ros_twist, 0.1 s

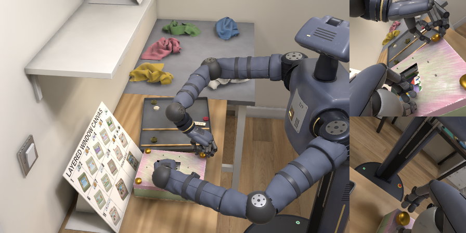R 441 -64 89, 0 1 -100, -98 22 1, 31, tips 16 24 124, 24 70 126, 7 70 126, -10 41 66, -22 39 59. L 578 72 86, -2 -26 -96, 9 96 -26, 3, tips 15 -39 124, 24 -56 125, 6 -56 125, -10 -40 67, -22 -39 60. Base. Camera 624 1170 1165, -5 -81 -59, -100 7 -2

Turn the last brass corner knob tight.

right_twist: {linear: {x: 0.000, y: 0.000, z: 0.000}, angular: {x: 0.01, y: 0.01, z: 0.38}}
right_gripper: {position: 0.031}
right_thumb: {thumb_x: 0.000, thumb_y: 0.000, thumb_z: 0.000}
right_index: {index_x: 0.000, index_y: 0.000, index_z: 0.000}
right_middle: {middle_x: 0.000, middle_y: 0.000, middle_z: 0.000}
right_ring: {ring_x: 0.000, ring_y: 0.000, ring_z: 0.000}
right_little: {little_x: 0.000, little_y: 0.000, little_z: 0.000}
left_twist: {linear: {x: 0.000, y: 0.000, z: 0.000}, angular: {x: 0.00, y: 0.00, z: 0.00}}
left_gripper: {position: 0.022}
left_thumb: {thumb_x: 0.000, thumb_y: 0.000, thumb_z: 0.000}
left_index: {index_x: 0.000, index_y: 0.000, index_z: 0.000}
left_middle: {middle_x: 0.000, middle_y: 0.000, middle_z: 0.000}
left_ring: {ring_x: 0.000, ring_y: 0.000, ring_z: 0.000}
left_little: {little_x: 0.000, little_y: 0.000, little_z: 0.000}
cmd_vel: {linear: {x: 0.000, y: 0.000}, angular: {z: 0.00}}
